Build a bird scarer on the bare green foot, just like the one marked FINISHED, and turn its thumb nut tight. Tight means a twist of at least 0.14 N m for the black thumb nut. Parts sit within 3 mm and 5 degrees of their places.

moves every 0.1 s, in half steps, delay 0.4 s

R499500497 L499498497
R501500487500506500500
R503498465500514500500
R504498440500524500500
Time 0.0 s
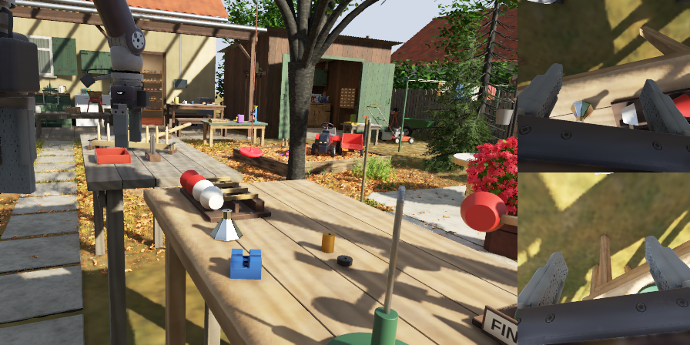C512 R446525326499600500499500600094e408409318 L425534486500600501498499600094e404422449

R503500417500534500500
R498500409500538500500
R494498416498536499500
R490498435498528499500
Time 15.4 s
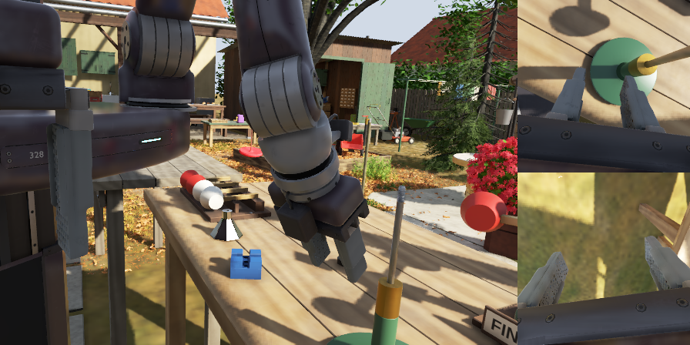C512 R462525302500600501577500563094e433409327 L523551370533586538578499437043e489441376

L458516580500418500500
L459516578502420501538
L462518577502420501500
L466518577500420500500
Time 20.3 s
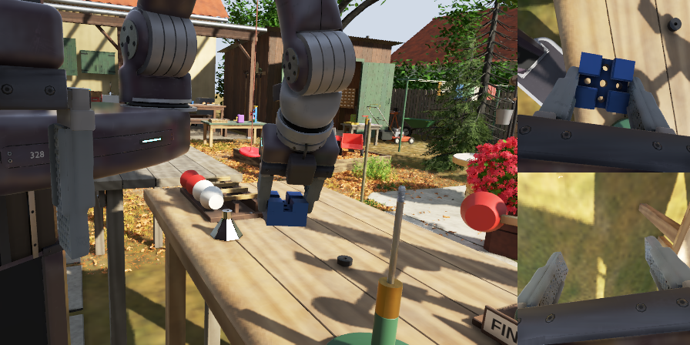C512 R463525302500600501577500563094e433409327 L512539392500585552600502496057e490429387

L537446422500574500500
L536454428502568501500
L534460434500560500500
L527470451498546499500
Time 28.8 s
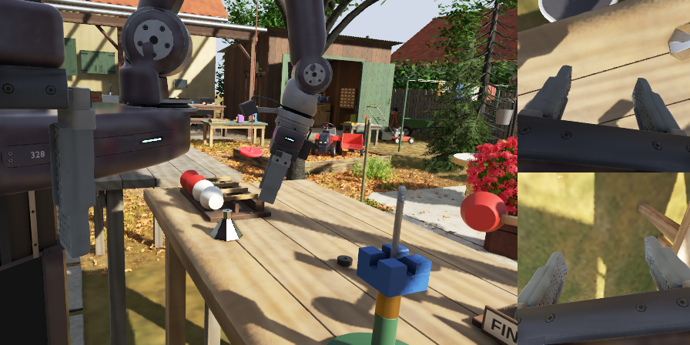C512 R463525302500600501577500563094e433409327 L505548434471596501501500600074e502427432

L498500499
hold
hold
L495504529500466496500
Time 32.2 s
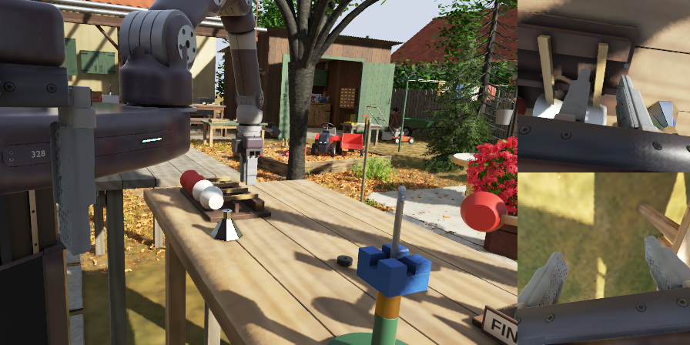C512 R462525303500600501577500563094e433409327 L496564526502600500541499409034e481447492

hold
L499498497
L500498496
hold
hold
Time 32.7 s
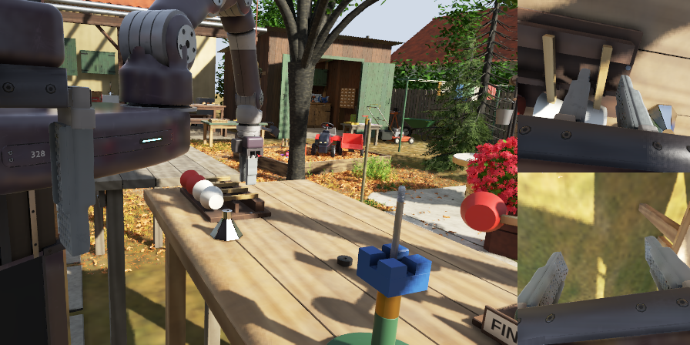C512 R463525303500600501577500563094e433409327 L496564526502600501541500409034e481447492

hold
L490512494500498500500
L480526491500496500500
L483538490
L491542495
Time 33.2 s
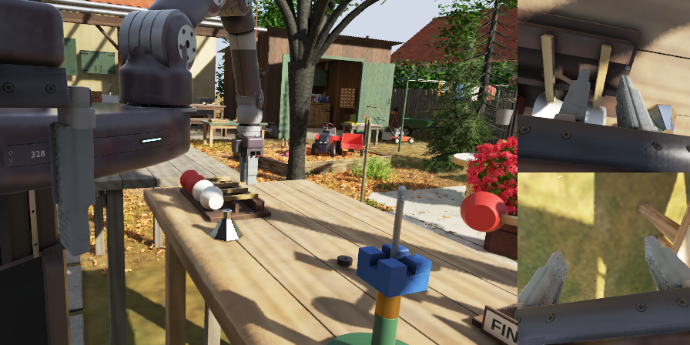C512 R462525302500600501577500563094e433409327 L496564526502600501541500409034e481447492

L497542496
L499534497
L499518497
hold
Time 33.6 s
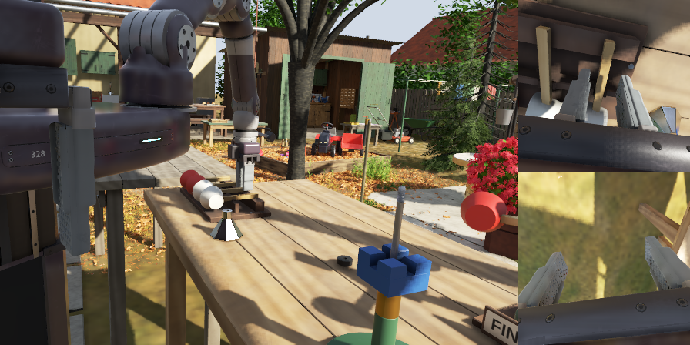C512 R462525302500600501577500563094e433409327 L493570525502600501543500410034e480453495

hold
hold
hold
L500498500500500500466
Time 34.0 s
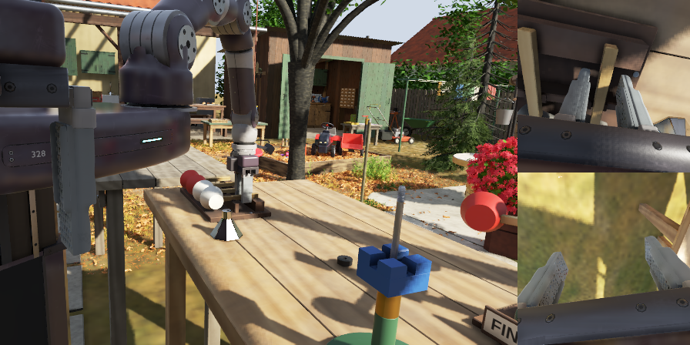C512 R463525303500600501577500563094e433409327 L493577525502600501543500410034e481457496

L500494500
L499472497
L500450496
L502444488500508500500
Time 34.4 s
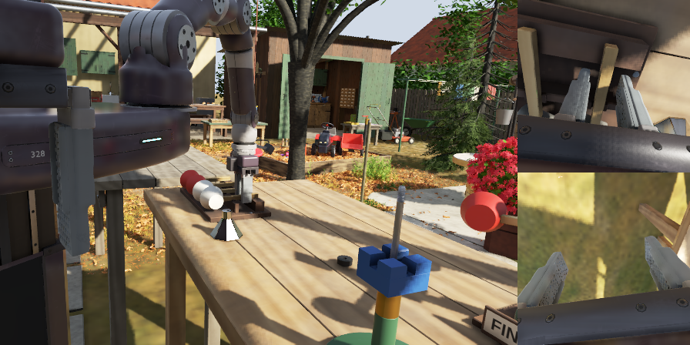C512 R462525302500600501577500563094e433409327 L493576525502600501543500410034e481457496

L508448473500520500500
L521454450500540500500
L531458428497560501500
L537464413497572501500
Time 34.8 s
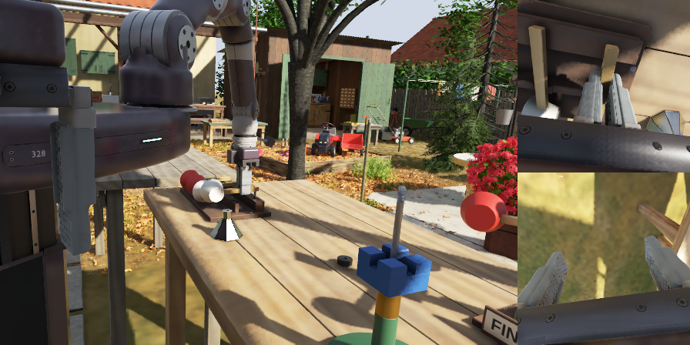C512 R462525302500600501577500563094e433409327 L494567523502600501539500408011e480450493

L541468406498578499500
L542472404498580499500
L542476404498582499500
L540478403497580501500
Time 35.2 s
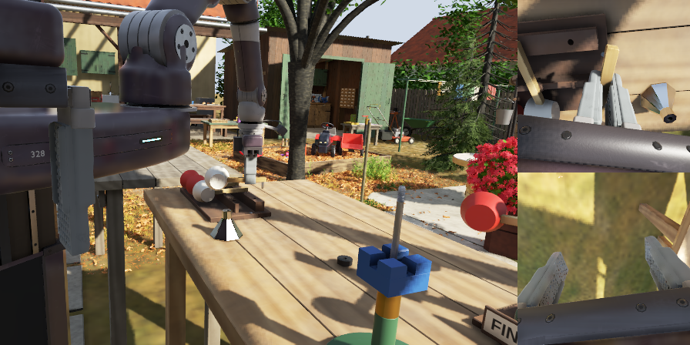C512 R462525302500600501577500563094e433409327 L500560510502600500503500400011e485439484

L540478403497580501500
L539478402498580499500
L537476401497582498500
L537476401497582498500
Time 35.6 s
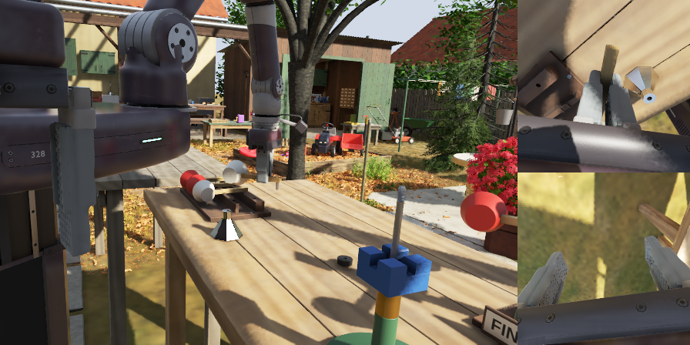C512 R463525302500600501577500563094e433409327 L509554490501600500446500416011e492432472

Re499500502 L536476399497582501500e525476434
L536474399497580501500
L537474401498580499500
L537474401498580499500
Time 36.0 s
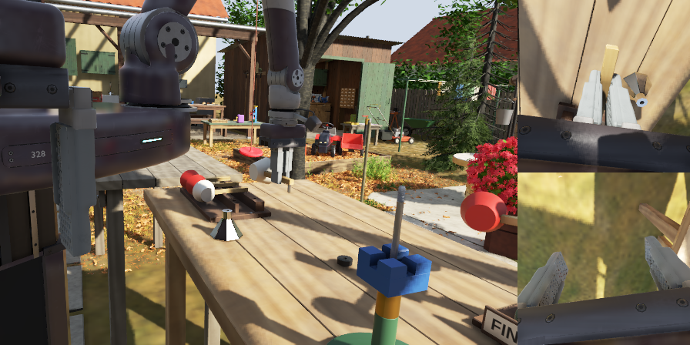C512 R463525302500600501577500563094e433409327 L517550470501600499408500461011e497427457

L538474400497582501500
L540476401497582501500
L539480402497580501500
L540482403496580500500
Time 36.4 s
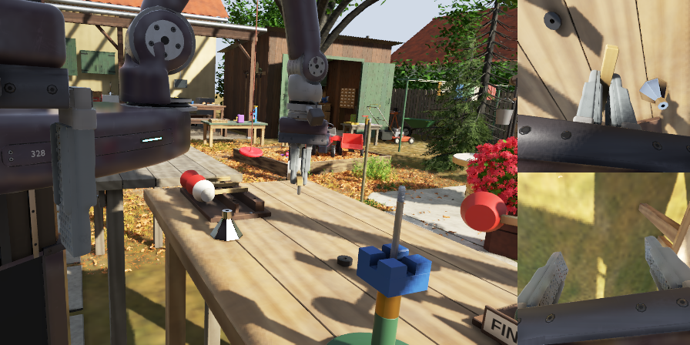C512 R463525302500600501577500563094e433409327 L525544449499600499402499519011e501422442

L542484404496580500500
L544486405498580499500
L545486408498582499500
L543490407497582501500
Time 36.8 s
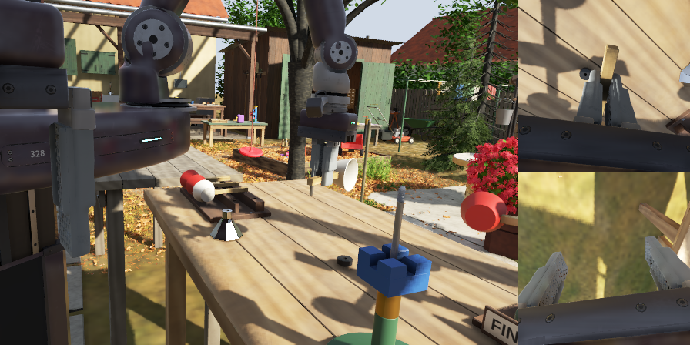C512 R463525302500600501577500563094e433409327 L534540425498600499435499576011e502421429

L544492405497580501500
L544496405498580499500
L543496403497580498500
L540498401497580501500
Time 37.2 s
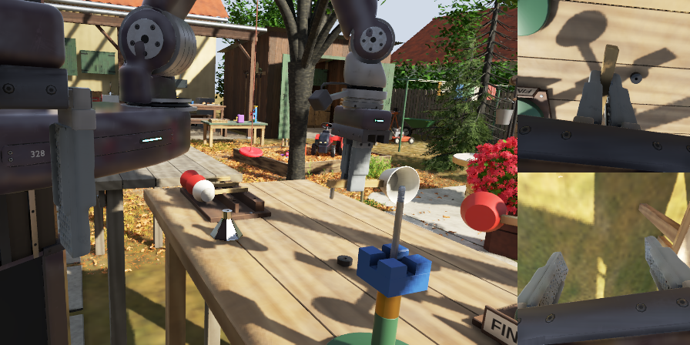C512 R463525302500600501577500563094e433409327 L543537408497600501482499598011e505423417

L535498396497582501500
L527498387498580499500
L515498378498578499500
L498496377498568499500
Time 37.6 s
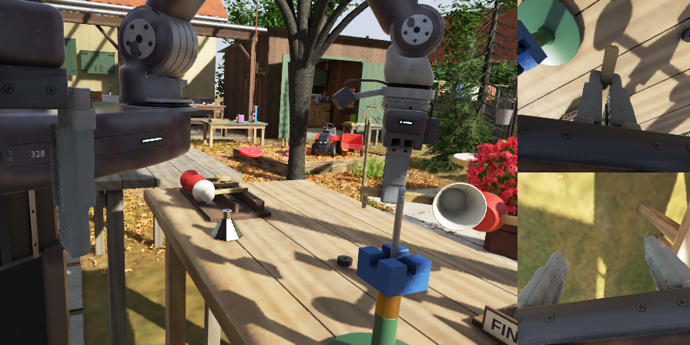C512 R463525302500600501577500563094e433409327 L552537387497600502539499592011e509429406

L480494384496556500500
L465494403496540500500
L458498431498524499500
L465504464498510499500
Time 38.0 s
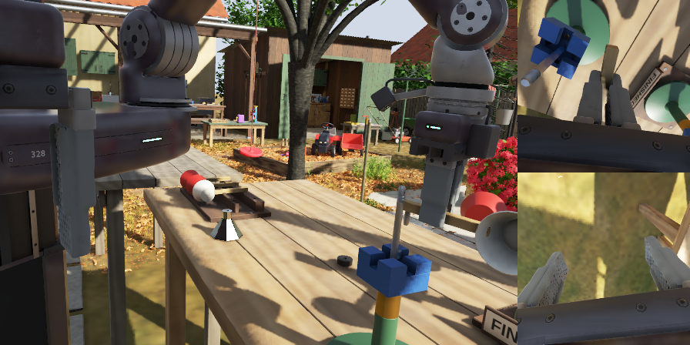C512 R463525302500600501577500563094e432409328 L555536363499600503582499557011e511437392

L474510490499504502500
hold
L496502503
hold
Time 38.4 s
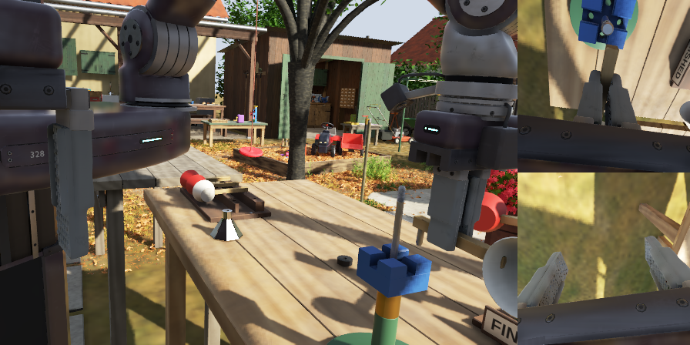C512 R462525302500600501577500563094e432409328 L548536347500600502592499539011e506439384

hold
hold
hold
L498498503
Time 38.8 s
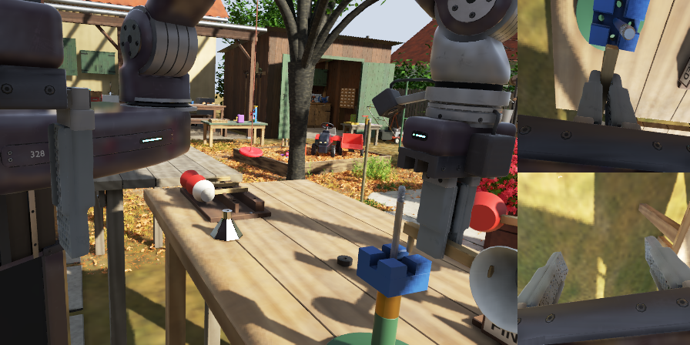C512 R463525302500600501577500563094e432409327 L546537347499600502592500538011e506439384

hold
L498498503
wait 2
L499504506498500499500
L500512509
L500516512498498499500
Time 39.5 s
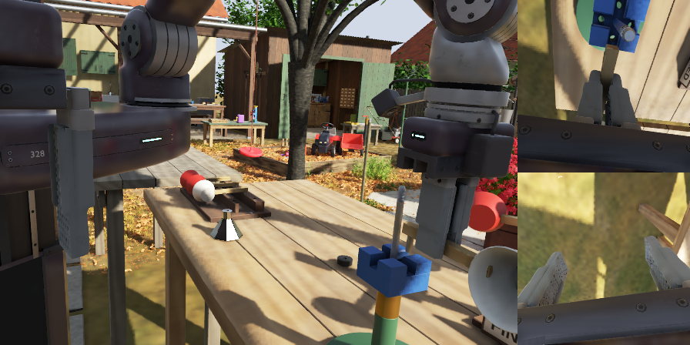C512 R463525302500600501577500563094e432409327 L546537347499600502592500539011e506439384

L501518510
L501516507498500499500
L500514504
L499512502
L499510502
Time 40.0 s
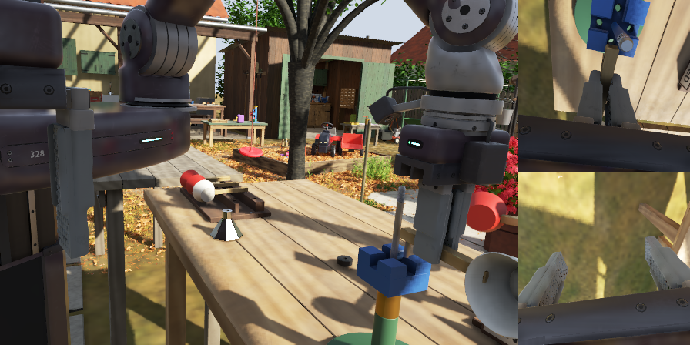C512 R463525302500600501577500563094e432409327 L546540349499600501592500539011e507440384

L499510502
L499508502
L499504502
hold
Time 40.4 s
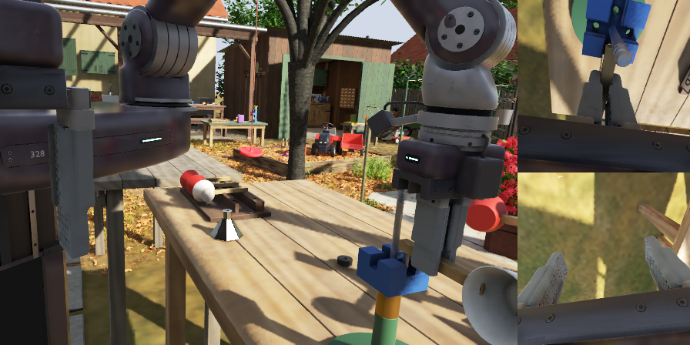C512 R463525302500600501577500563094e432409327 L547544349499600501592500539011e508442384

hold
L497508501
L497516501
L499518502
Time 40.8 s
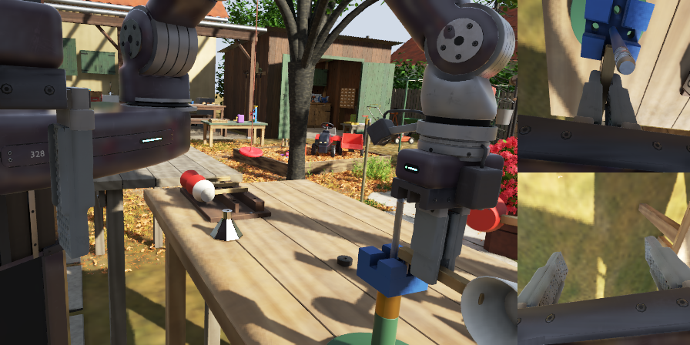C512 R463525302500600501577500563094e432409327 L547545349500600501592500539011e508443384

L498516503
L498510503
hold
hold
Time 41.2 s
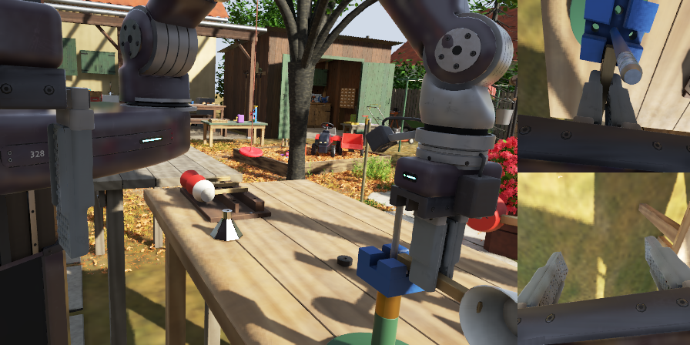C512 R463525302500600501577500563094e432409327 L547548349499600501592500539011e509445383

L499500502500500500519
L499498502
L499494502
L499490502
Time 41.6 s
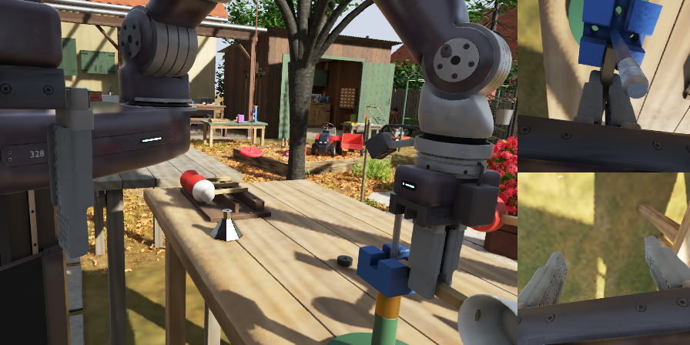C512 R462525302500600501577500563094e432409327 L547549349500600501592500539011e509445383

L499470502
L499450502
L502448508500494500500
L510458515500486500500
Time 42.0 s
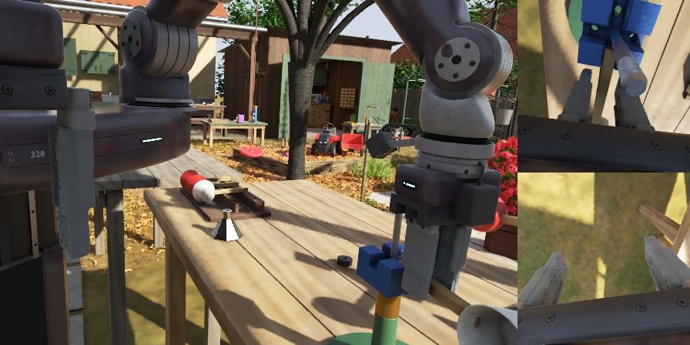C512 R463525302500600501577500563094e432409327 L547549349500600501592500539030e509445383

L523470533500468500500
L532480553500450500500
L532490573500436500500
L526498588502426501500
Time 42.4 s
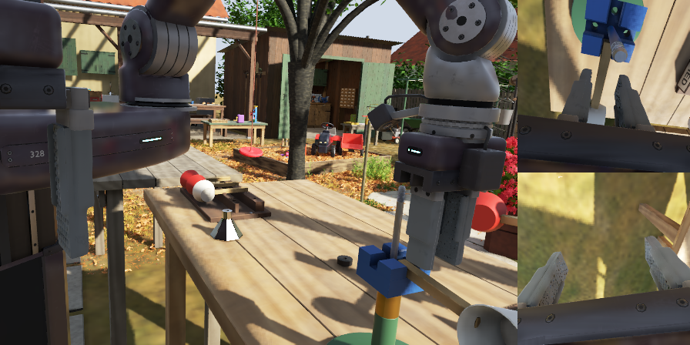C512 R462525302500600501577500563094e432409327 L548539350500600501590500543030e507439386

L513504596502422501500
L498506602501420498500
L482510607501420498500
L468512610503420499500
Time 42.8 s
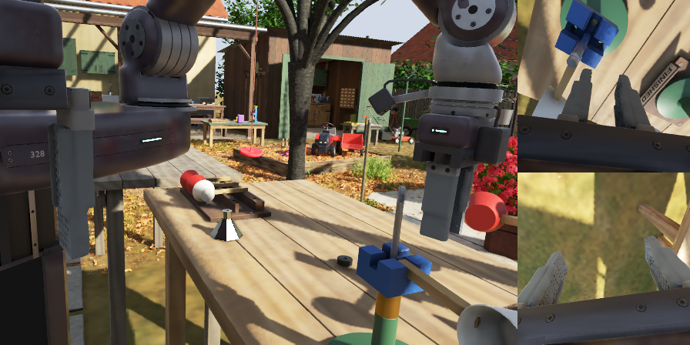C512 R463525302500600501577500563094e432409327 L555537365499600501562500578030e510436394

L457512614502420501500
L451512617502422501500
L447514619502422501500
L446516621502422501500
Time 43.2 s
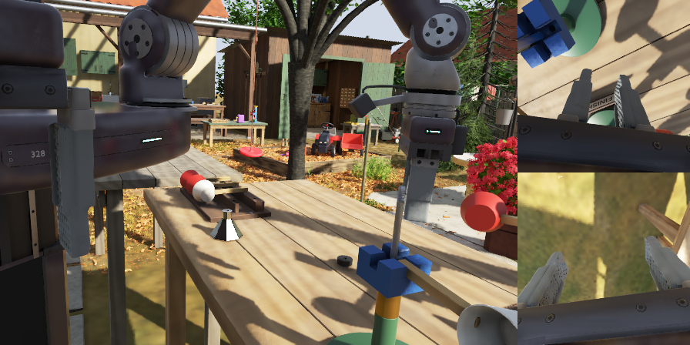C512 R463525302500600501577500563094e432409327 L552539387499600500507500600030e510431406

L446518621502422501500
L447518619502422501500
L449516620502420501500
L453516621502420501500
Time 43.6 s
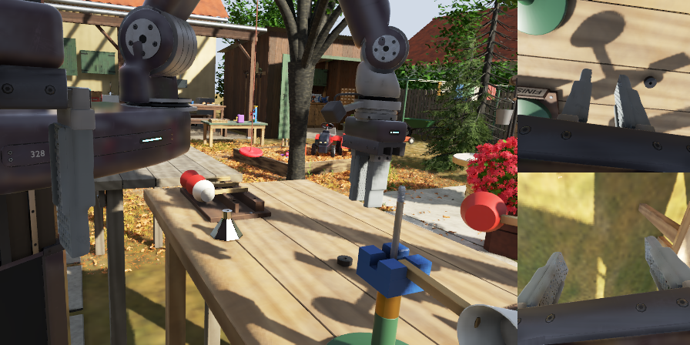C512 R463525302500600501577500563094e433409327 L542543412499600499451501587030e507426420

L454518619503422502500
L454518619503422502504
L454518619503420499500
L457518618503420499500
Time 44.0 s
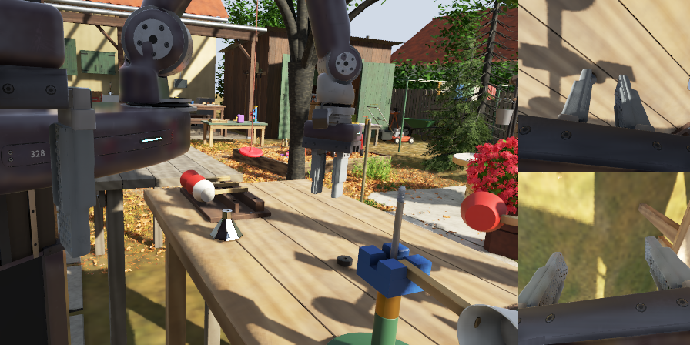C512 R463525302500600501577500563094e433409327 L531546438499600497411501545030e505425436

L454518619503422502500
L451518620503422502500
L451518621502420501500
L449518620502420501500
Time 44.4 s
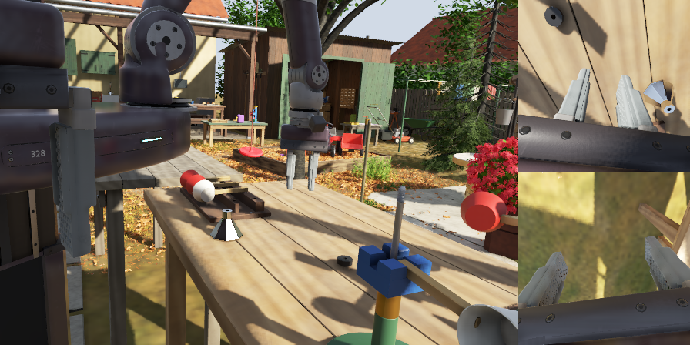C512 R463525302500600501577500563094e433409327 L521551466501600497402500480034e501428453

L444518620503422502500
L444518620503424502500
L444518620503422502500
L445518618503422502500
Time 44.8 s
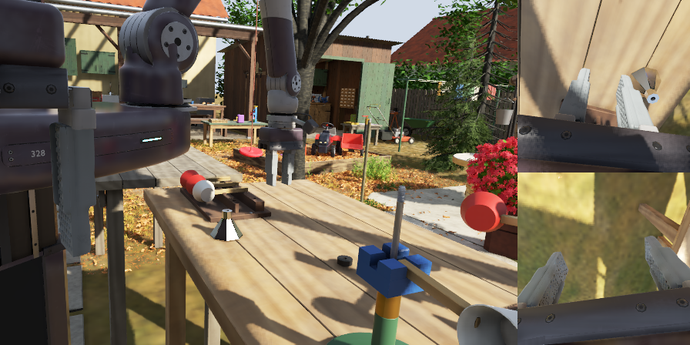C512 R463525302500600501577500563094e433409327 L512555488501600497425499434034e494433471

L448518618503422502500
L452518618503422502500
L456516611503426502500
L460514599502434501500
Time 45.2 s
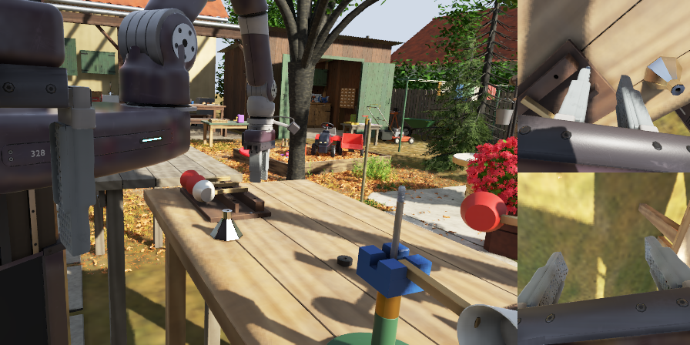C512 R463525302500600501577500563094e433409327 L499559517502600498480499402034e484440485

L470510575502450501500
L480506548504468500500
L491502525504484500500
hold
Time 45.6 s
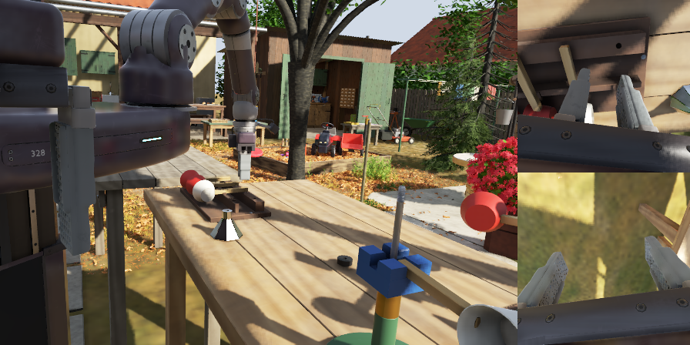C512 R462525303500600501577500563094e433409327 L491563537502600499527498404034e477451496

hold
hold
hold
hold
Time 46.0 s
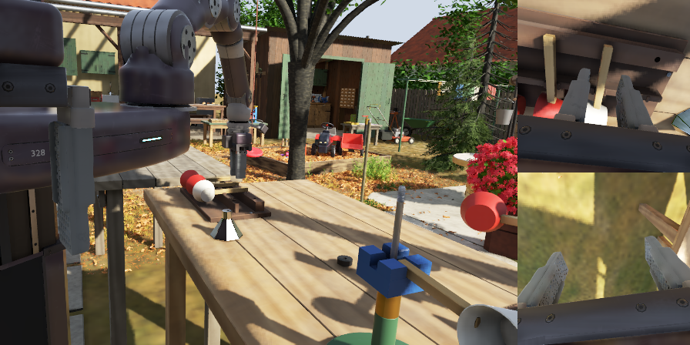C512 R462525302500600501577500563094e433409327 L488564544502600500542499409034e474455499

L500498496
hold
L502498497
hold
hold
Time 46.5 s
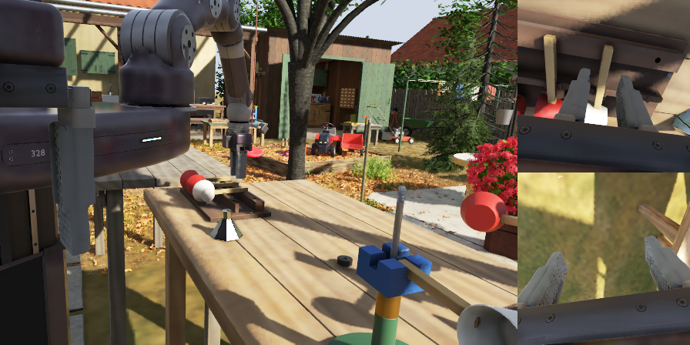C512 R462525303500600501577500563094e433409327 L488564543502600501542500409034e475455499

hold
L490512494500498500500
L481526489
L483538490500498500500
L491542495
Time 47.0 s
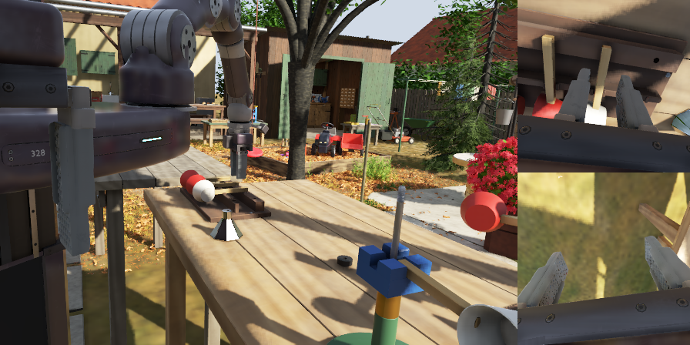C512 R462525302500600501577500563094e433409327 L489564543502600501542500409034e475455498

L497542496
L499536497
L499520497
hold
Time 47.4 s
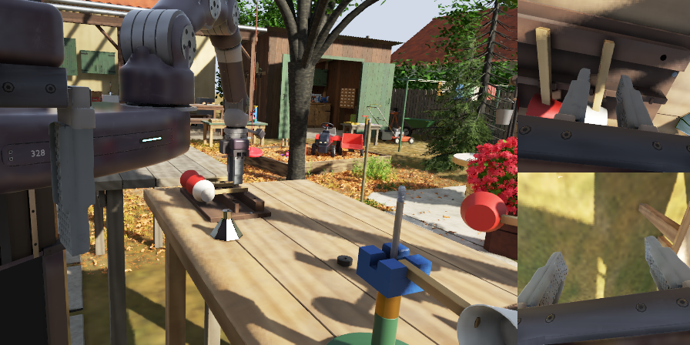C512 R462525302500600501577500563094e433409327 L486570542502600500543500410034e474460500

hold
hold
L500498500500500500466
L500494500
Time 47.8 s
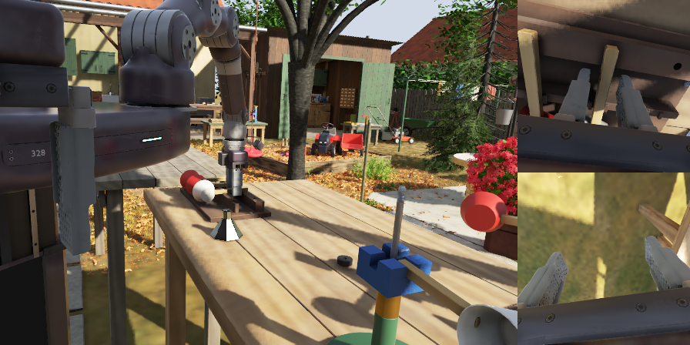C512 R462525303500600501577500563094e433409327 L486577542502600500543500410034e474464501

L501474498
L500452496
L501444489500502500500
L507446479500506500500
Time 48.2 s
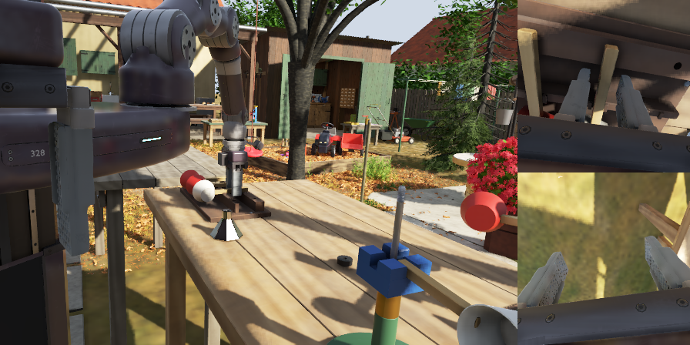C512 R462525302500600501577500563094e433409327 L486576542502600500543500410017e474464501

L521450454500514500500
L532454426500522500500
L541458402497528501500
L545460390497532501500
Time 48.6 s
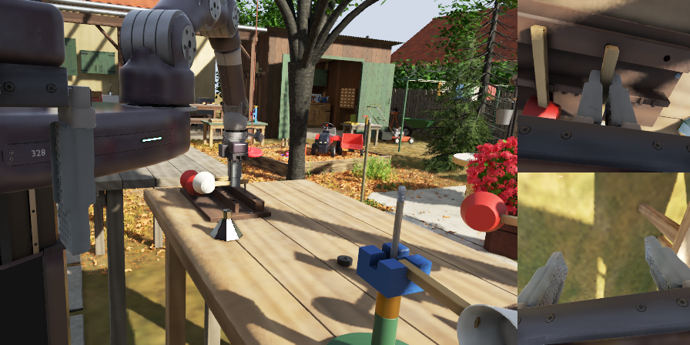C512 R462525302500600501577500563094e433409327 L487566540502600501541500409011e474454498

Re499500502 L548464385498534499500e537440445
L547468384498536499500
L545468383497536501500
L543470382497534501500
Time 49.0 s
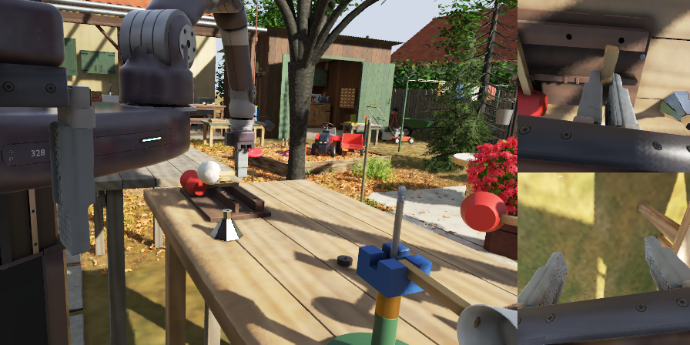C512 R462525302500600501577500563094e433409327 L495557522502600501523501403011e480441487

L543470382498534499500
L542470379498534499500
L540470380498534499500
L538472379496536500500
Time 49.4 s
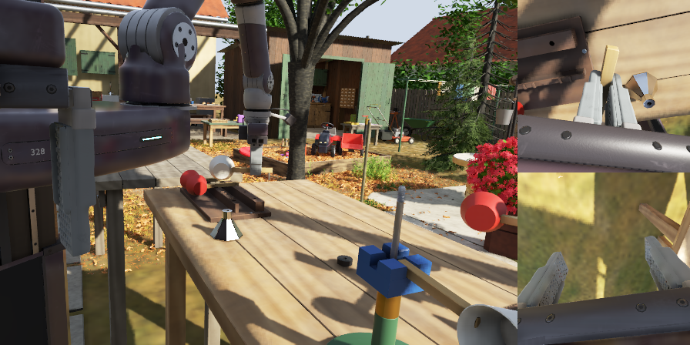C512 R463525303500600501577500563094e433410327 L503551500501600501500501400011e487430474

L538476379496536500500
L536476378498534499500
L534478377498534499500
L533480376498536499500
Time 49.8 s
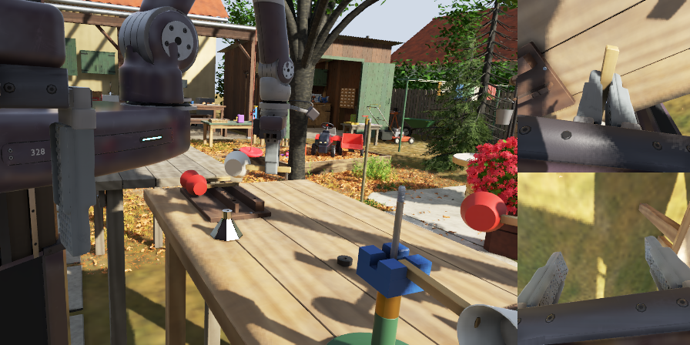C512 R463525302500600501577500563094e432410327 L512545475502600501475501403011e493422457

L530482377497534501500
L528482376496534500500
L529482374496534500500
L527484373497534501500
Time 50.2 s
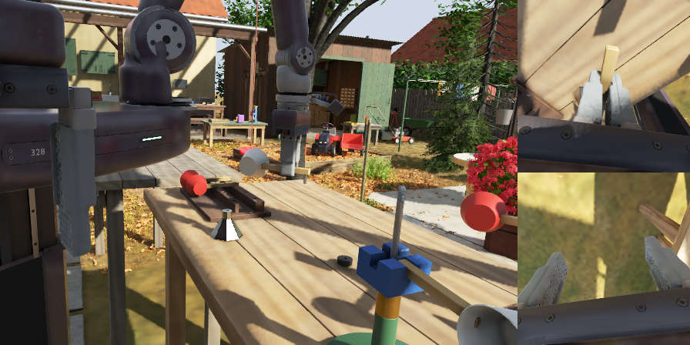C512 R463525302500600501577500563094e432410327 L521540446501600500449501414011e496418440

L525486374497534501500
L525486374497534498500
L525488374497534498500
L522492375497532501500
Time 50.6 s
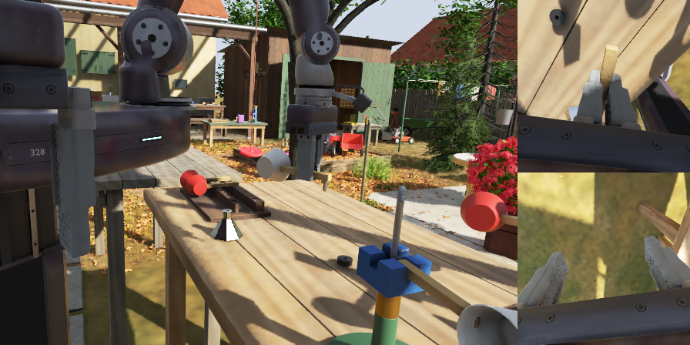C512 R463525302500600501577500563094e432410327 L526537423501600500431501427011e497417424

L521498384497528501500
L518504398497524501500
L516510426497516501500
L510514453498510499500
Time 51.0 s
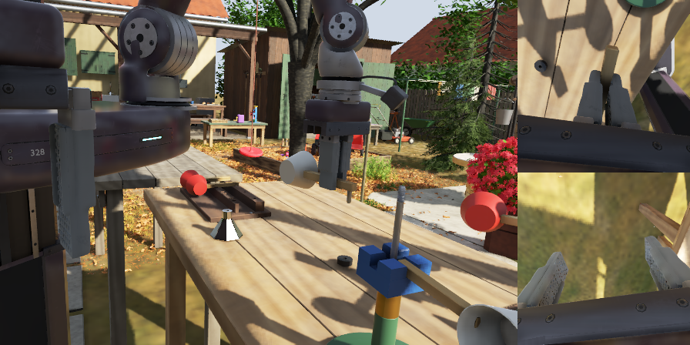C512 R463525302500600501577500563094e432410327 L531535397501600499415501447011e498419410

L506510476
hold
hold
hold
